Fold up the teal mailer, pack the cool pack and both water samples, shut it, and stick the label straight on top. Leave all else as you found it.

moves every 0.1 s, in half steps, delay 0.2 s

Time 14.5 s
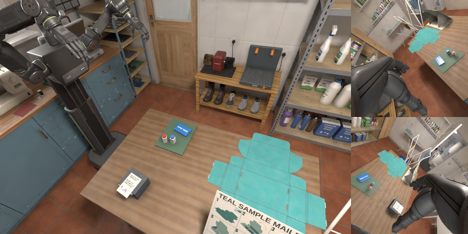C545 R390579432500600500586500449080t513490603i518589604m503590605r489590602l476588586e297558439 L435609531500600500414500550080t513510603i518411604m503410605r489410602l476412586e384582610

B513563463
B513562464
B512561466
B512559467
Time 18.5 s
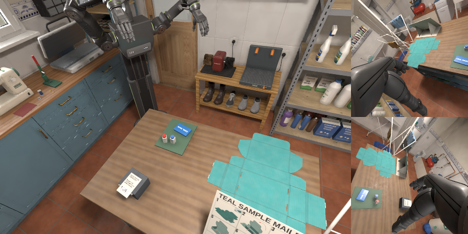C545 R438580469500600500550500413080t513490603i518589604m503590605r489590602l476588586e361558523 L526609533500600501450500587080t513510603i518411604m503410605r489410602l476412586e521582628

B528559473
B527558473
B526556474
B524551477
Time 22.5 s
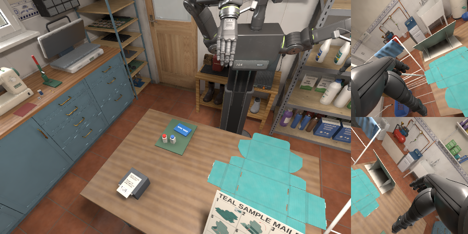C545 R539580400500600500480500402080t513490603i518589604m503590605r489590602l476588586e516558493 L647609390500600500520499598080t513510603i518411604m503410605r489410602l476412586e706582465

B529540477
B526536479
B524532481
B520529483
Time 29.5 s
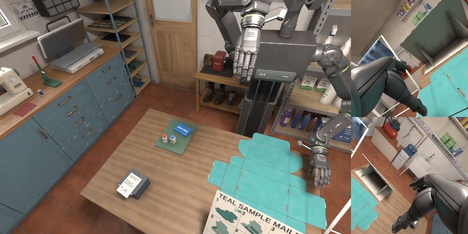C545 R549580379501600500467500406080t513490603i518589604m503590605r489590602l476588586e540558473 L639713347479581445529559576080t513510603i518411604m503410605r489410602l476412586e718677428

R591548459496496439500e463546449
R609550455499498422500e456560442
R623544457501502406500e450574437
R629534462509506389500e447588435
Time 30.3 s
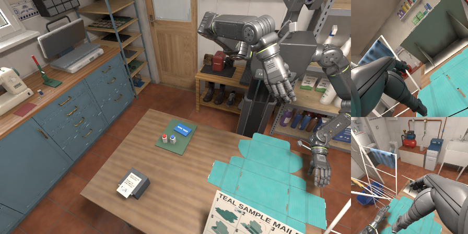C545 R582591366573568500476526406080t513490603i518589604m503590605r489590602l476588586e530574458 L639713347479581445529559576080t513510603i518411604m503410605r489410602l476412586e718677428

R528474463563528340500e457660447
R502488454576526337500e468668456
R481508443590522335500e483680460
R468532436599518332500e502688461 L500498503e500500500
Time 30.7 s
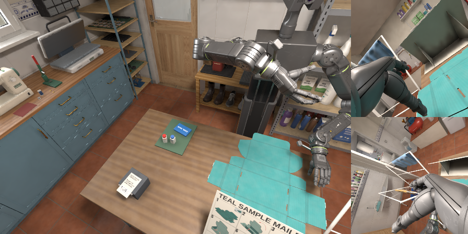C545 R593585361600494495500559419080t513490603i518589604m503590605r489590602l476588586e521594450 L639713347479581445529559576080t513510603i518411604m503410605r489410602l476412586e718677428

R457558430610512328500e520698467
R441588428615506324500e536702479
R421620428619502319500e548704496
R399654434617502318500e557702518
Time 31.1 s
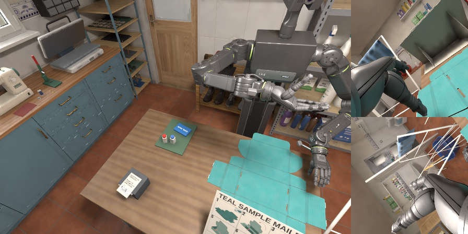C545 R588587350559428464555569453080t513490603i518589604m503590605r489590602l476588586e519621443 L639713347479581445529559576080t513510603i518411604m503410605r489410602l476412586e718677428

R385688446613504317500
R377718464607508318500
R374742488599512322500
R380760512592518329500e576654585
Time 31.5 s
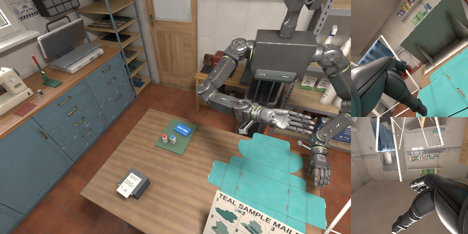C545 R571610338488443419597510479080t513490603i518589604m503590605r489590602l476588586e526651444 L639713347479581445529559576080t513510603i518411604m503410605r489410602l476412586e718677428

R388768536583524337500e575636594
R399764557574530348500
R411752575566534359500
R423734589557538375500e566580595
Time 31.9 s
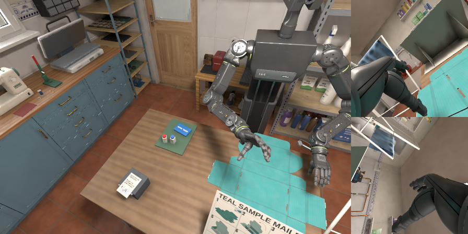C545 R552651338459514410571442459080t513490603i518589604m503590605r489590602l476588586e537675456 L639713347479581445529559576080t513510603i518411604m503410605r489410602l476412586e718677428

R435708596549538392500
R448678596541538409500
R459648587534534425500
R472614574528528443500
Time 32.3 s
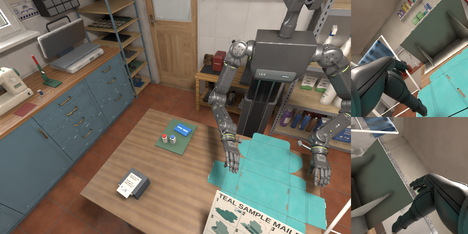C545 R540688352471563428515429431080t513490603i518589604m503590605r489590602l476588586e547689471 L639713347479581445529559576080t513510603i518411604m503410605r489410602l476412586e718677428

R481580556520520460500e521516536
R488548536512512477500e509508522
Re503504510
hold
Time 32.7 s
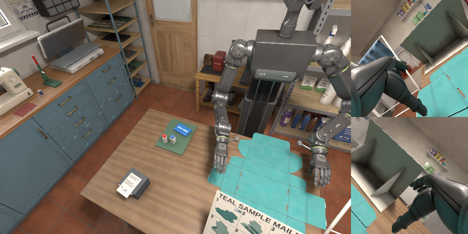C545 R536706363484579441484439422080t513490603i518589604m503590605r489590602l476588586e553694480 L639713347479581445529559576080t513510603i518411604m503410605r489410602l476412586e718677428

R499502504501502498500
hold
hold
hold
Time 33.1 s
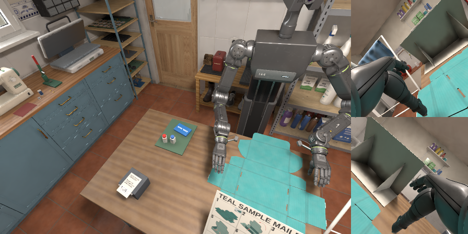C545 R536708364486581443480441421080t513490603i518589604m503590605r489590602l476588586e553695482 L639713347479581445529559576080t513510603i518411604m503410605r489410602l476412586e718677428

hold
R500498503
hold
R499498504
R499498504
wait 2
R484530455 L508520479
R470560410 L518540456
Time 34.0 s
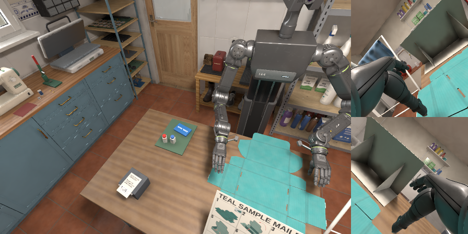C545 R536708365486581443480441421080t513490603i518589604m503590605r489590602l476588586e554695482 L639713347479581445529559576080t513510603i518411604m503410605r489410602l476412586e718677428

R458582373 L527556438
R457588365 L529560432
R464568395 L524548448
R480538440 L514528471
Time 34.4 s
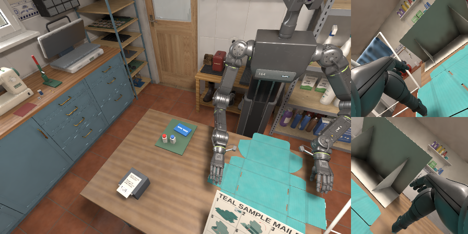C545 R531717351486581443480441421080t513490603i518589604m503590605r489590602l476588586e553692471 L641719340479581445529559576080t513510603i518411604m503410605r489410602l476412586e716678427

hold
hold
hold
hold
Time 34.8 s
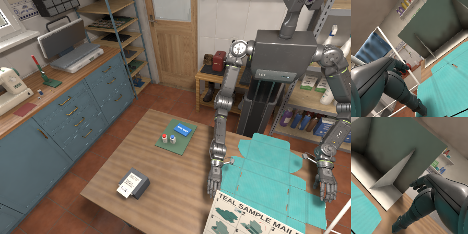C545 R528724341486581443480441421080t513490603i518589604m503590605r489590602l476588586e552683455 L644724335479581445529559576080t513510603i518411604m503410605r489410602l476412586e712680426

hold
hold
R499518504 L499520504
R498538506 L499538504
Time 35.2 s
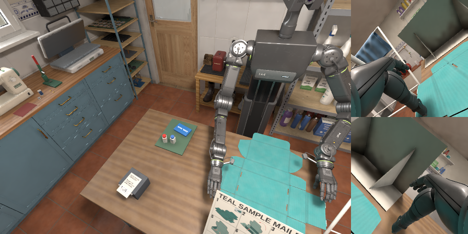C545 R527724340486581443480441421080t513490603i518589604m503590605r489590602l476588586e553683454 L644724335479581445529559576080t513510603i518411604m503410605r489410602l476412586e712680426

R498548506 L498548506
R498544503 L498546503e469524512
R498536503 L499538504
R499530504 L500530503
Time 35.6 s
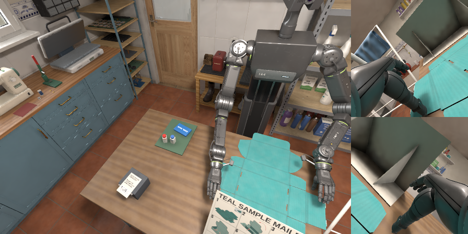C545 R527729341486581443480441422080t513490603i518589604m503590605r489590602l476588586e553682453 L643729335479581445529559576080t513510603i518411604m503410605r489410602l476412586e709683428

L500520503
hold
hold
R500508500
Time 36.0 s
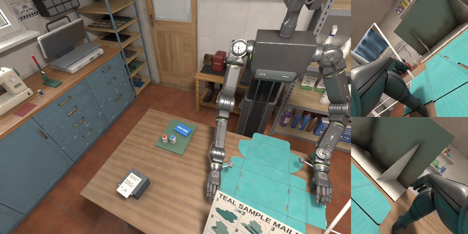C545 R527733341486581443480441422080t512491604i518589604m503590605r489590602l476588586e554679449 L643733335479581445529559576080t513509604i518411604m503410605r489410602l476412586e706685429

Rt501497499 L498506499t500503499
Rt501497499 Lt500504499
Rt501496499
Rt502496499 Lt500505498
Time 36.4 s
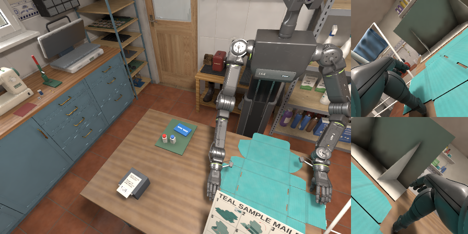C545 R527733341486581443480442421080t512491604i518589604m503590605r489590602l476588586e554678448 L644734335479581446529558576080t512508604i518411604m503410605r489410602l476412586e706685429

R506506505 L490504497
R513504510t502496499 L482502497497502500500t501506498
R520502513497498500500t503495499 L478500496497504500500t501506498
R523500520 L472498497
R518500549t505493498 L461498495499506502500t506503499
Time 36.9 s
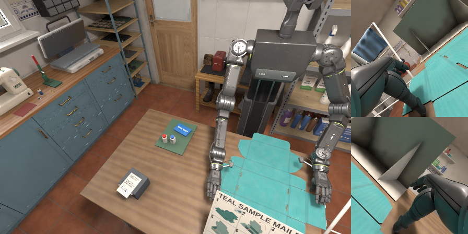C545 R528733341486581444480442421080t510492604i518589604m503590605r489590602l476588586e554679449 L643734335479582446529558576080t510510603i518411604m503410605r489410602l476412586e705685428

R513500582498502499500 L446500495498508503500t508502500
R507502610500504500500t503494498 L436500495498510503500t509500501
R506502625500506500500 L433500499497512500500t509498501
R506502628t501495498 L429500501497512500500t511497502
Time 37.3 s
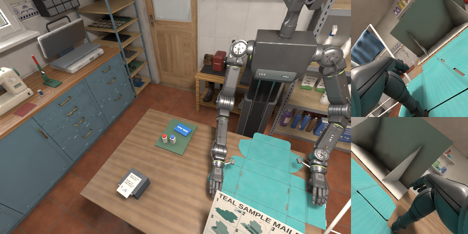C545 R531733346486581443481442421080t514490604i518589604m503590605r489590602l476588586e556686458 L638733334478582447532558575080t508515601i518411604m503410605r489410602l476412586e703685426

R510502626500506500500 L429500504499512502500t513496502
R513502625 L428502506498510503500t514496502
R517502623501506498500t507498500 L429502511499510504500t515496502e456508492
R520502626t509499500 L429502514499510504500t516497502e458508493
